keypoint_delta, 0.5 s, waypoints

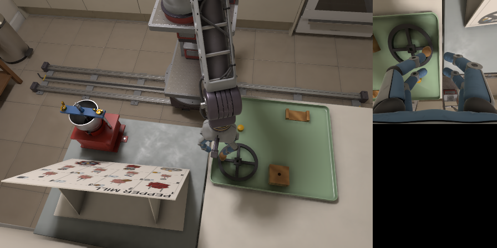R 47 745 314, 0 100 0, -98 1 20, 35, tips 19 -25 146, 18 25 147, -18 25 147, -18 -26 146. Base. Camera 832, -6 88 46, 100 7 0

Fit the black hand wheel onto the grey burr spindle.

R518509497498500501506501496t500499500i500501500m500500500r500500500 B500500500
